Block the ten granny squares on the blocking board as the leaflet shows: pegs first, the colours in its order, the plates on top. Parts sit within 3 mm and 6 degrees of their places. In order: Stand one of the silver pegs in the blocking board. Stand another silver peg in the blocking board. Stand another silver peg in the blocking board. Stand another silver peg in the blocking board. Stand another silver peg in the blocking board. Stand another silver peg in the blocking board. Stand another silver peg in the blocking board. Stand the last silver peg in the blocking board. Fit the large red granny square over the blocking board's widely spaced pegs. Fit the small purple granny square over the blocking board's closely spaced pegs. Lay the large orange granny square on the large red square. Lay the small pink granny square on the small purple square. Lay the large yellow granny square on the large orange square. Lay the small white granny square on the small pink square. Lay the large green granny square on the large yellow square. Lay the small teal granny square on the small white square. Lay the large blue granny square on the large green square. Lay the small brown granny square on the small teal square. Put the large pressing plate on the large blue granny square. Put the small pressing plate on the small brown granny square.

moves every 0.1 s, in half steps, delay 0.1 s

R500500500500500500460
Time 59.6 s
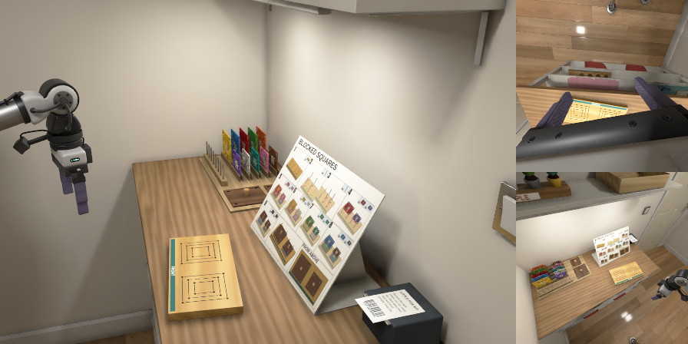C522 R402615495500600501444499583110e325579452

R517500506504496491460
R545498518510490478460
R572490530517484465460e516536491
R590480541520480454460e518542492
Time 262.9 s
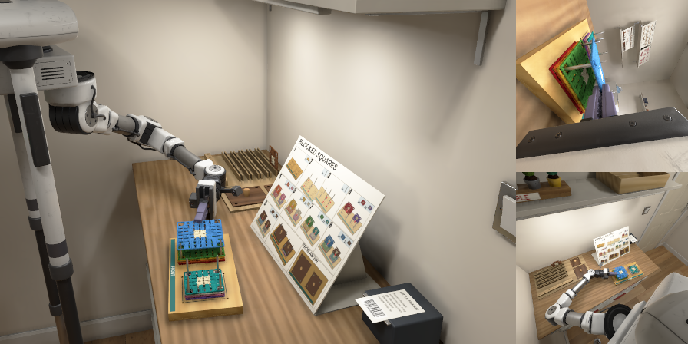C522 R462652538489513401501401487004e405627657

R500512500503500501500
R500512500
R500512500503500501500
R500510500
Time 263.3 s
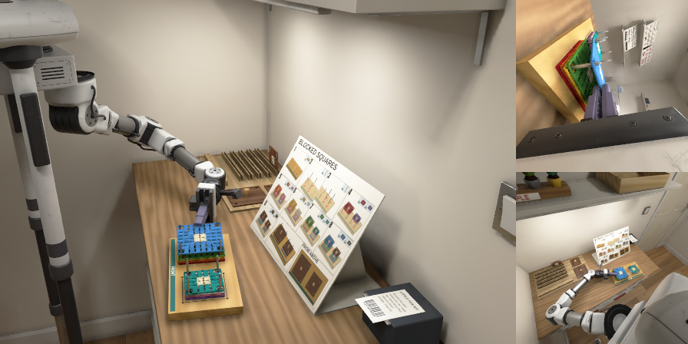C522 R462655537489515402501401485004e405627657

R500506500
hold
hold
R500500500500500500512
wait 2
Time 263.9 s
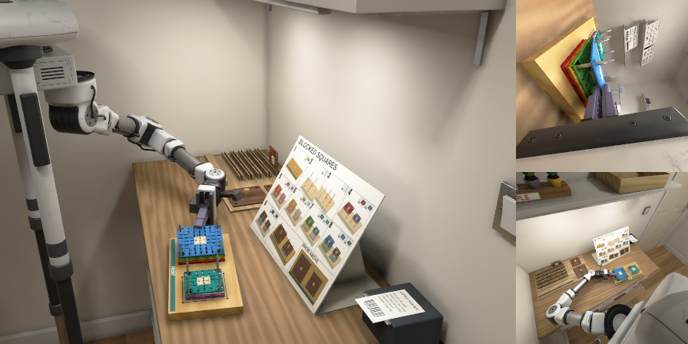C522 R461656537489515402502401484004e405627656

hold
hold
hold
R499500498503500501500
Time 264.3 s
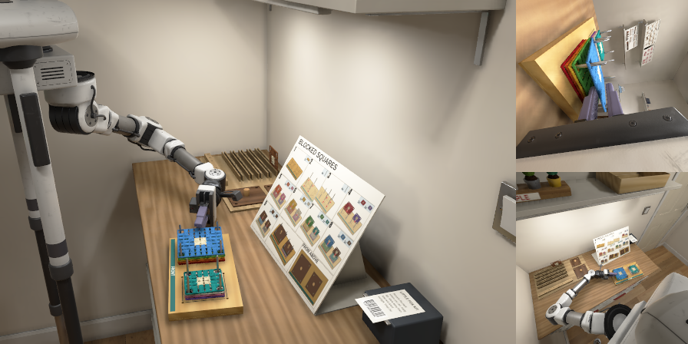C522 R462656537489515402502401484016e405627656

R499502498518500499500
R499502498536500495500
R500502500544500493500
R501502502545500495500
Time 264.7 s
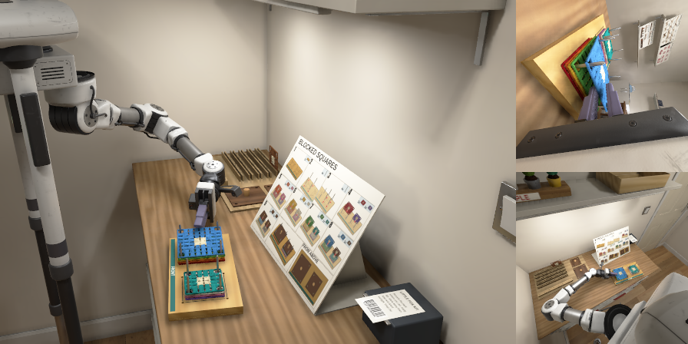C522 R461657537490533406500406467016e410616659

R500502504544500496500
R499500505539500496500
R500492512530500496500
R501482518521500497500
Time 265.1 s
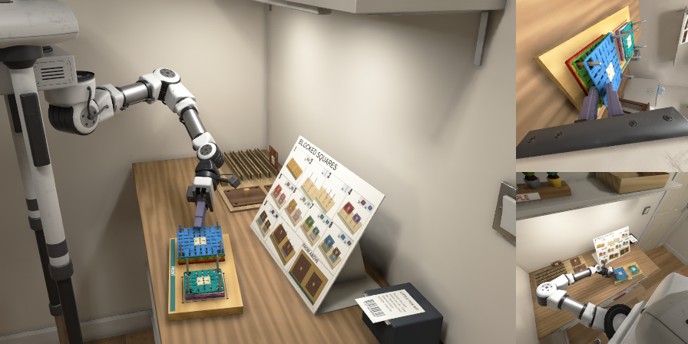C522 R461657538491560420497420440016e424586656

R502466524512500498500
R502454527506500499500
R499466519503500501500
hold
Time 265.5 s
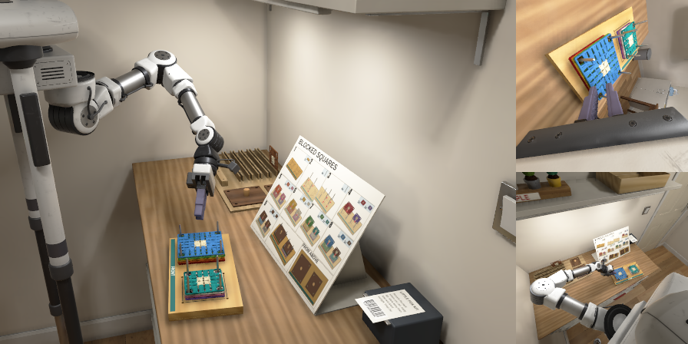C522 R462649544492567426496426433016e423572655

hold
R502500499500500500500
R501500502501500497540
R508506518504506486540
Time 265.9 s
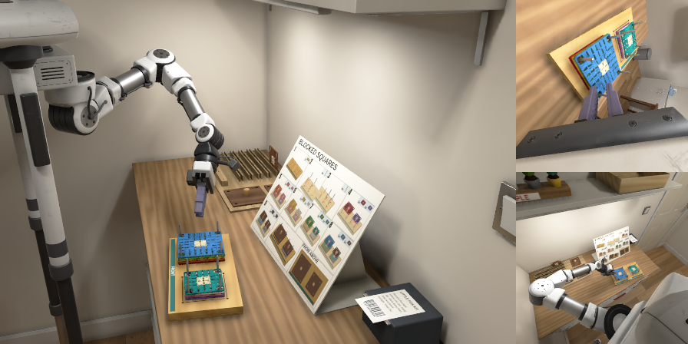C522 R462649544492567426496426433016e422570655

R516516539506514471540
R527520567512524452540
R537522589519534436540
R544520601525538431540
